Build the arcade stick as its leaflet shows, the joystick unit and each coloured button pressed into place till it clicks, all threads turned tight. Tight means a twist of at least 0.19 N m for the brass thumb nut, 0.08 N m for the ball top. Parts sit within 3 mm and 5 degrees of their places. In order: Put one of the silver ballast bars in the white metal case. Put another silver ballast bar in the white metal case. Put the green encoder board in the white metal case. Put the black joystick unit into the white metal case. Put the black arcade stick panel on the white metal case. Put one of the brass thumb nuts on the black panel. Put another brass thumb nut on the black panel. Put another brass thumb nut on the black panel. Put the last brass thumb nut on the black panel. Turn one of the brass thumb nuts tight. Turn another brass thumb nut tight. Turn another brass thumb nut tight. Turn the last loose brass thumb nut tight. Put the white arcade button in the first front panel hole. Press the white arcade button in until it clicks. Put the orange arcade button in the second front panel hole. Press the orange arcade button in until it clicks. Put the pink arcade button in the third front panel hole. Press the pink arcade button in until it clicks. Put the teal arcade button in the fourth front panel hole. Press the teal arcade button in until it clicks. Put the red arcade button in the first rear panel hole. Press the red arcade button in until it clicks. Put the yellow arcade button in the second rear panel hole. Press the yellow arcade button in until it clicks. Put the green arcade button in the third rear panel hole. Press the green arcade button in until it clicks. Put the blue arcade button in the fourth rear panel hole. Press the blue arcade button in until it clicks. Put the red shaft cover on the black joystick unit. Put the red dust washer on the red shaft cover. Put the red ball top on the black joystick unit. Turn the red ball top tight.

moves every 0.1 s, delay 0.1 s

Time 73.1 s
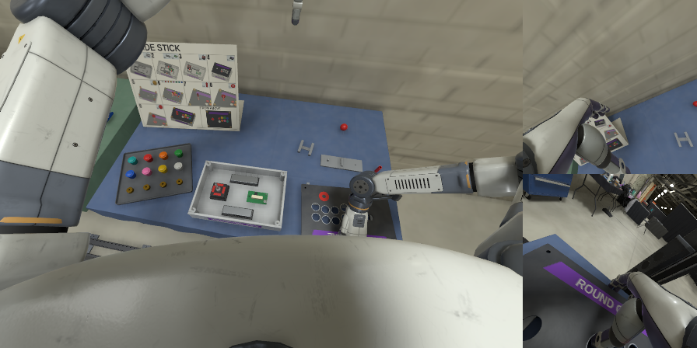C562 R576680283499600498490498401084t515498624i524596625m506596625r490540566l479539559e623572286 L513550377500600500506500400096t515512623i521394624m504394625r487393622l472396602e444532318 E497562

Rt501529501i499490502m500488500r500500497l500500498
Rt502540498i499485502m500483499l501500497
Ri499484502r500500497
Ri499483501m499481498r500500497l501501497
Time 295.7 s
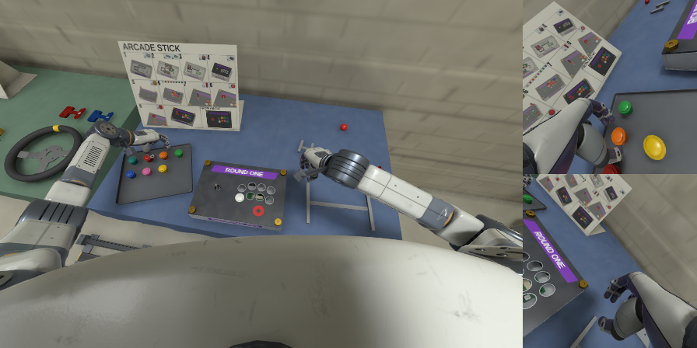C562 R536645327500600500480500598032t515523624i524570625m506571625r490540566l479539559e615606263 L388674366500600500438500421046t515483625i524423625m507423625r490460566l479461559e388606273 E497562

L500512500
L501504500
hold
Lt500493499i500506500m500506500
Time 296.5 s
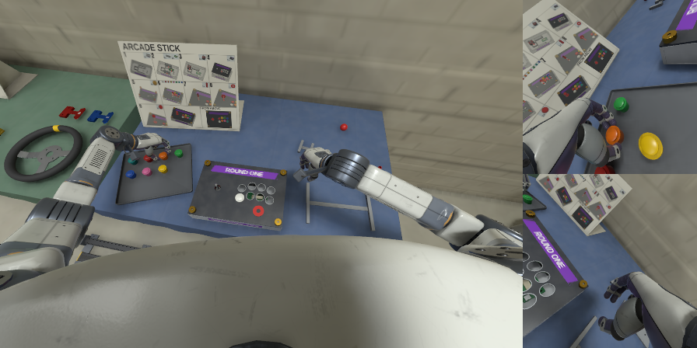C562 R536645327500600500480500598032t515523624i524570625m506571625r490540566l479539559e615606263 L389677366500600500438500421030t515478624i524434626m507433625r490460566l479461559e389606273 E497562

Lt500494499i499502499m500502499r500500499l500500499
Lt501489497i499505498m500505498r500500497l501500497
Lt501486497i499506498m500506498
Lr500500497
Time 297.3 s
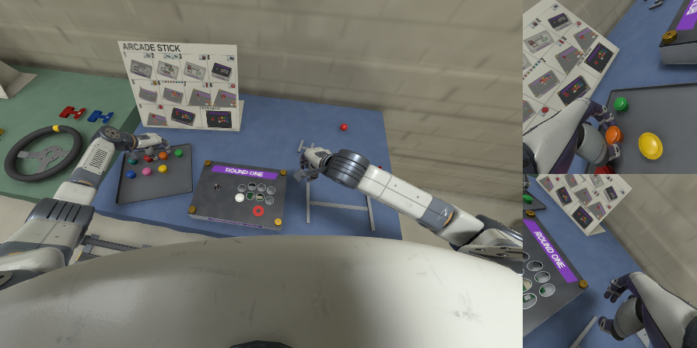C562 R536645327500600500480500598032t515523624i524570625m506571625r490540566l479539559e615606263 L388677366500600500438500421027t515476624i524434626m506434625r490460561l479461555e389606273 E497562

hold
L500495500t500487497r500499497l500499498
L500485500
L504473498
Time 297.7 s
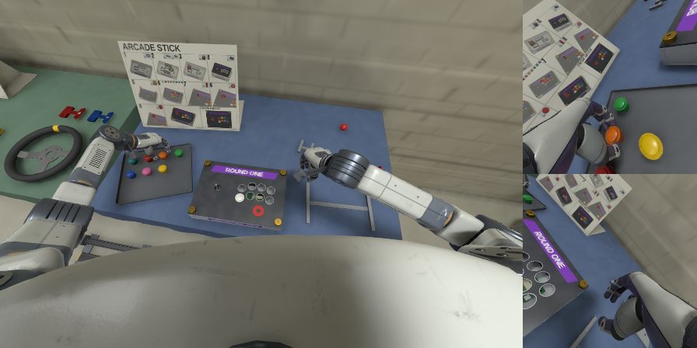C562 R536645327500600500480500598032t515523624i524570625m506571625r490540566l479539559e615606263 L388675366500600500438500421027t515476624i524435626m506434625r490460558l479460552e388606272 E497562

L512463494r499499499l500499499
L524464487
L537475480
L545486476r500498499l500499499
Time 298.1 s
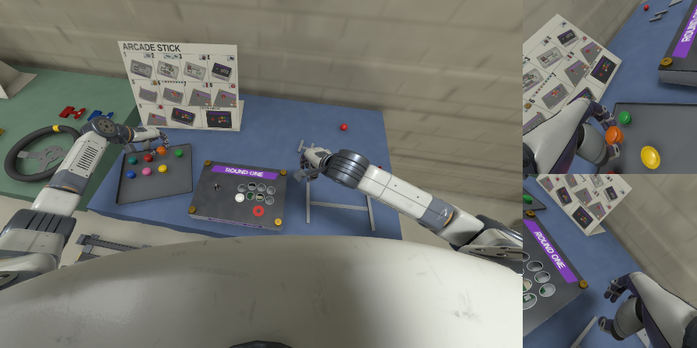C562 R536645327500600500480500598032t515523624i524570625m506571625r490540566l479539559e615606263 L397662362499600500438500421027t515476624i524435626m506434625r490459557l478459552e381605264 E497562

L548490475
L549490475
L549491475
L548490475
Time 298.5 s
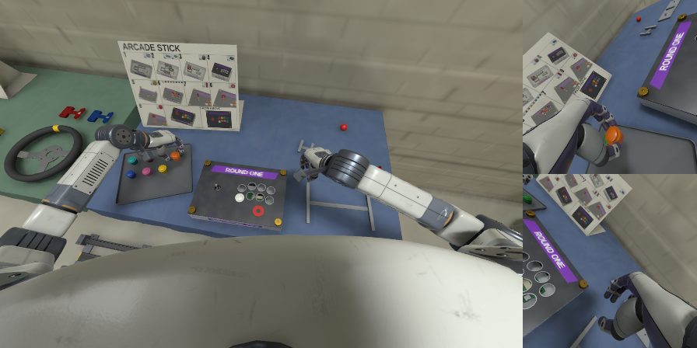C562 R536645327500600500480500598032t515523624i524570625m506571625r490540566l479539559e615606263 L417658351499600500438500421027t515476624i524435626m506434625r490457556l478458551e379606255 E497562

L549490475
L549490475
L550491474
L548490475
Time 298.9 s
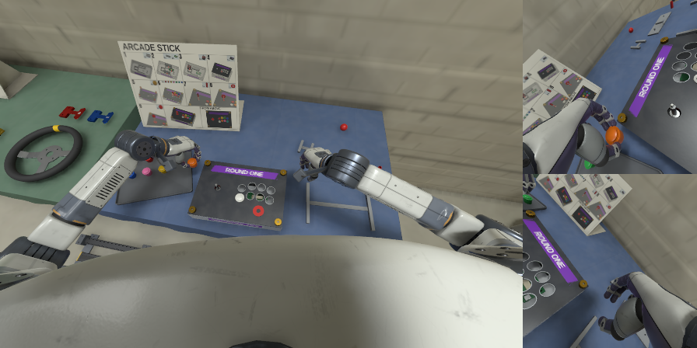C562 R536645327500600500480500598032t515523624i524570625m506571625r490540566l479539559e615606263 L437654341500600500439500421027t515476624i524435626m506434625r490457556l478458551e382610252 E497562

L549491474
L549490475
L549490475
L548490475
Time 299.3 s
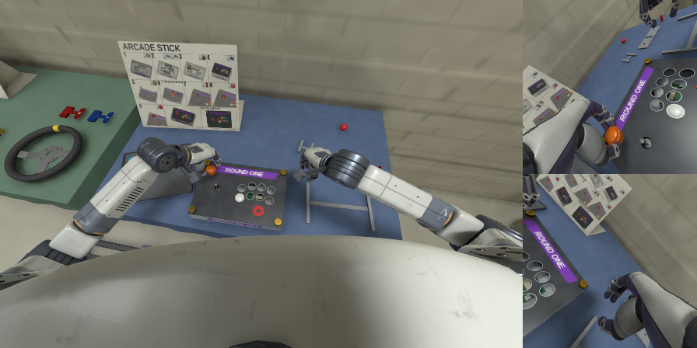C562 R536645327500600500480500598032t515523624i524570625m506571625r490540566l479539559e615606263 L454650332500600500439500421027t515476624i524435626m506434625r490457556l478458551e386614251 E497562

L549491474
L549492474
L549495475
L544507477
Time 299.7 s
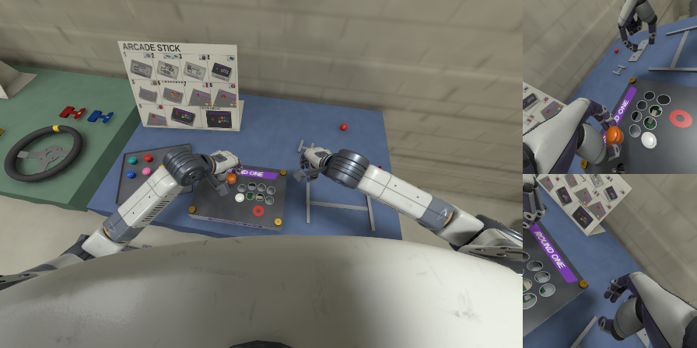C562 R536645327500600500480500598032t515523624i524570625m506571625r490540566l479539559e615606263 L476647321500600500438500421027t515476624i524435626m506434625r490457556l478458551e400624253 E497562

L536525482
L522534488
L510532494
L502521498
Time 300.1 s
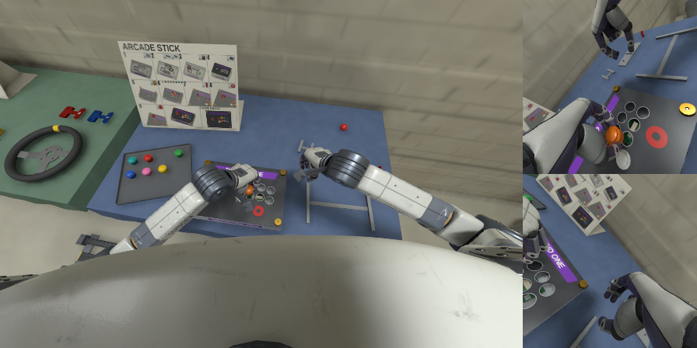C562 R536645327500600500480500598032t515523624i524570625m506571625r490540566l479539559e615606263 L487656316500600500439500421027t515476624i524435626m506434625r490457556l478458551e407628249 E497562

L500510500
hold
hold
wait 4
L500506500
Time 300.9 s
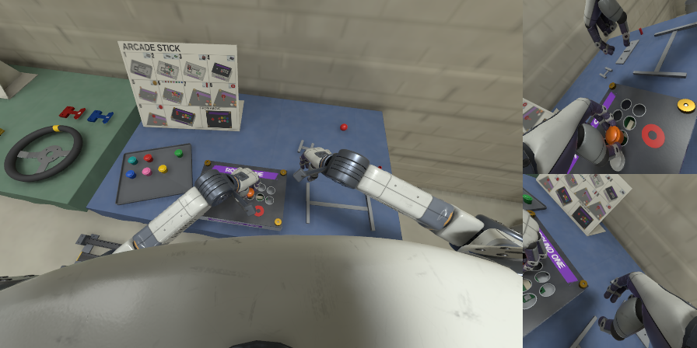C562 R536645327500600500480500598032t515523624i524570625m506571625r490540566l479539559e615606263 L487660315500600500438500421027t515476624i524435626m506434625r490457556l478458551e408628247 E497562

L500513499
L500517499
L500515499
L500509500
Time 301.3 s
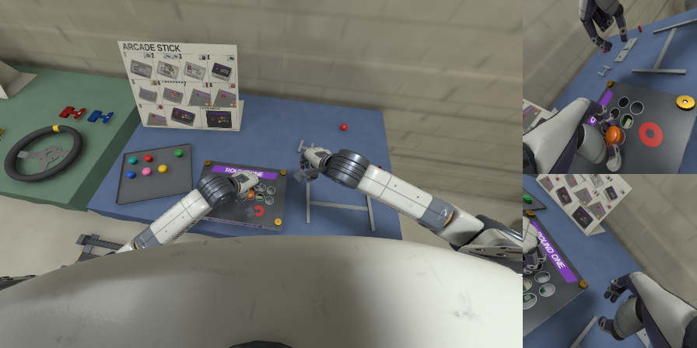C562 R536645327500600500480500598032t515523624i524570625m506571625r490540566l479539559e615606263 L487665315500600500438500421027t515476624i524434626m506434625r490457556l478458551e408629246 E497562

hold
hold
hold
Lt500494499i500504499m500503499
Lt500501500i500501500m500501500
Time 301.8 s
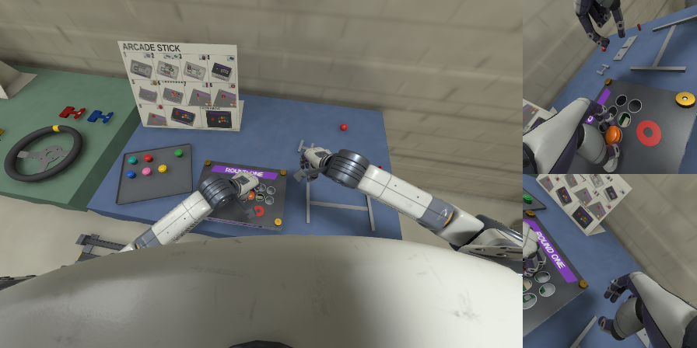C562 R536645327500600500480500598032t515523624i524570625m506571625r490540566l479539559e615606263 L487666315500600500438500421027t515476624i524434626m506433625r490457556l478458551e408629245 E497562

Lt500502500i500498500m500498500
Lt500504500i500496500m500496500
Li500496500m500496500
Lt500502500i500496500m500496500
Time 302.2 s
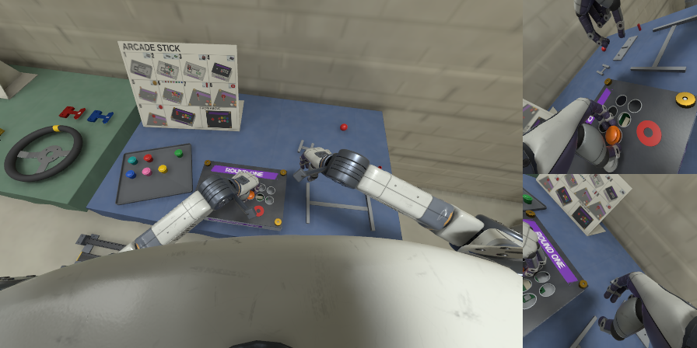C562 R536645327500600500480500598032t515523624i524570625m506571625r490540566l479539559e615606263 L487666315500600500438500421033t515479624i524431626m506430625r490457556l478458551e408629245 E497562

Lt500499500i500496500r500501502l500501501
Lt500499500m500498500r500502506l501502505
L500497500r500501505l500502504
L501490501r500503504l501502506
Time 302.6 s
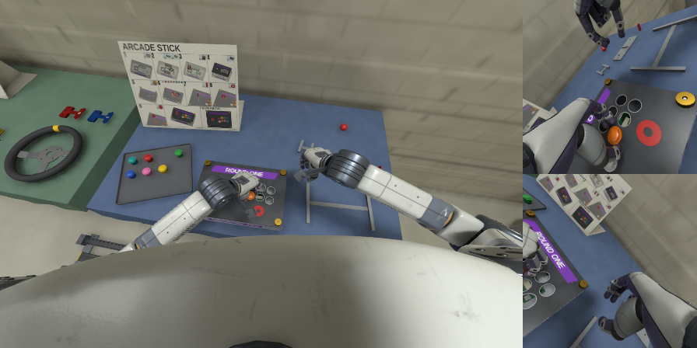C562 R536645327500600500480500598032t515523624i524570625m506571625r490540566l479539559e615606263 L487666315500600500438500421037t515479624i524427626m506427625r490458558l478459552e408629245 E497562

L505488506r500502503
L511491514r500501503l501501504
L512500516r500500502
L509507511r500500502l500500501
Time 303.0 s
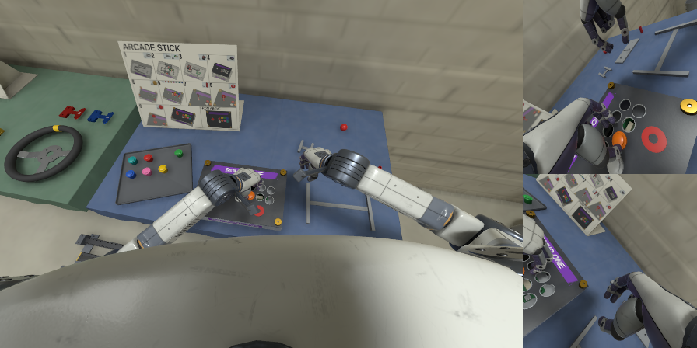C562 R536645327500600500480500598032t515523624i524570625m506571625r490540566l479539559e615606263 L490663319500600500438500421038t515479624i524427626m506427625r490461564l479461559e411629250 E497562

L504511504r500500502
L501511501r500499501
L499511499r500499501
Lt501499501
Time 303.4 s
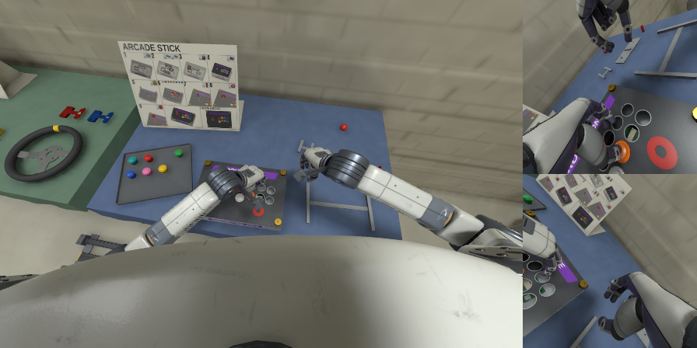C562 R536644327500600500480500598032t515523624i524570625m506571625r490540566l479539559e615606264 L492665321500600500438500421039t514480624i524427626m506427625r490460566l478461559e413630252 E497562

hold
hold
Lt502499501
hold
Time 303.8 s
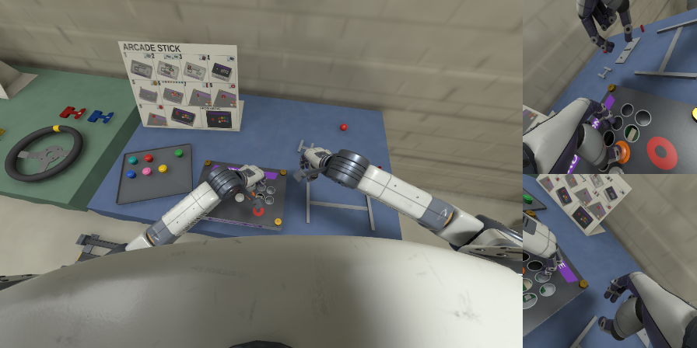C562 R536645327500600500480500598032t515523624i524570625m506571625r490540566l479539559e615606264 L491665321500600500438499421038t514480624i524427626m506427625r490460566l478461559e413630252 E497562

hold
L499500499t503499501
L497489500t503503501i500496500m500496500
L491472502t503505501
L481460504t499504500
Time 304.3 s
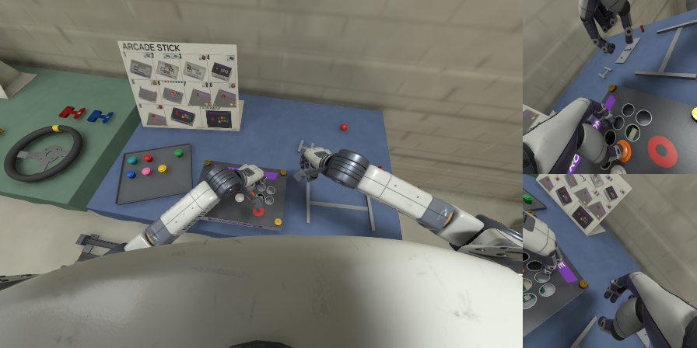C562 R536645327500600500480500598032t515523624i524570625m506571625r490540566l479539559e615606263 L490660320500600499438499421043t517482625i524424626m506424625r490460566l478461559e411629252 E497562

R500500499 L466469507t498502499
L453487511
L446500513
L445504513
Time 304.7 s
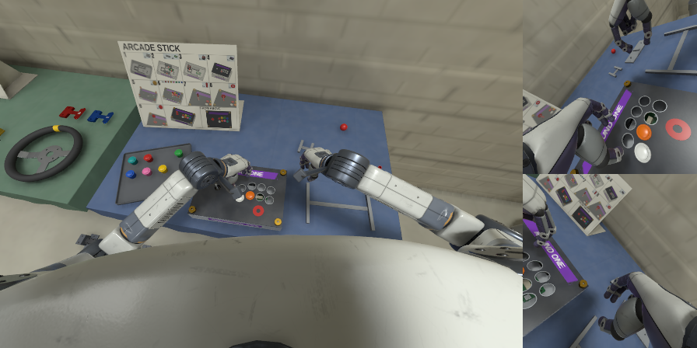C562 R536645327500600500480500598032t515523624i524570625m506571625r490540566l479539559e615606263 L473652324500600500438500421046t515484624i524423626m506423625r490460566l478461559e398623252 E497562

L445505512
L445505512
L444505512
L445505512
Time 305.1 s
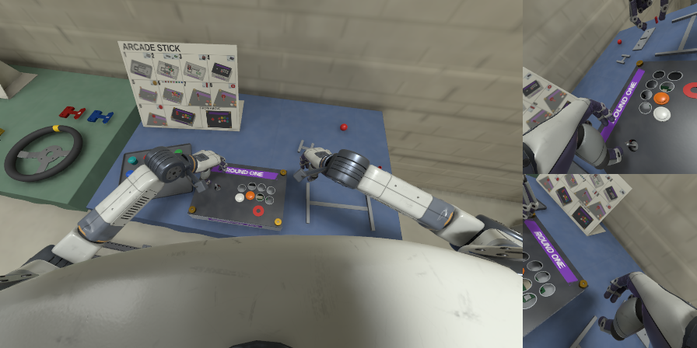C562 R536645327500600500480500598032t515523624i524570625m506571625r490540566l479539559e615606263 L451654329500600500438500421046t515484624i524423626m506423625r490460566l478461559e384613247 E497562

L445505513
L445505513
L445505512
L445505512
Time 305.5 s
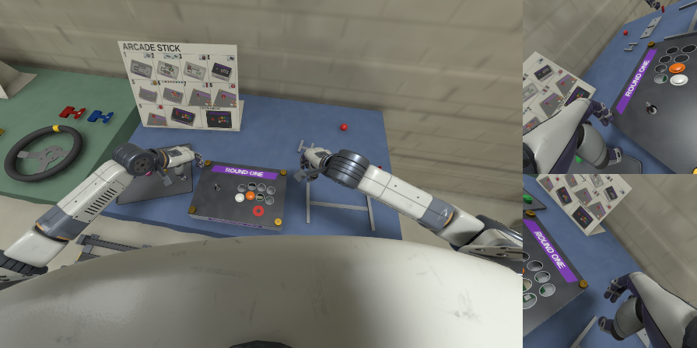C562 R536645327500600500480500598032t515523624i524570625m506571625r490540566l479539559e615606263 L428656334500600500438500421046t515484624i524423626m506423625r490460566l478461559e374602244 E497562

L445505512
L445505513
L446505512
L445505513
